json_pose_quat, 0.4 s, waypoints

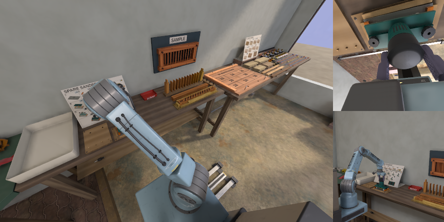R 609 130 124, 0 0 -100, 2 -100 0, 56. Base. Camera 9 141 682, 61 -38 -70, -53 -85 0
{"arm": {"position": [0.609, 0.130, 0.124], "rotation": [0.000, 1.000, 0.008, 0.001], "gripper": 0.056}, "base": [0.000, 0.000, 0.000]}

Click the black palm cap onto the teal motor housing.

{"arm": {"position": [0.609, 0.130, 0.110], "rotation": [-0.002, 1.000, 0.009, -0.001], "gripper": 0.047}}
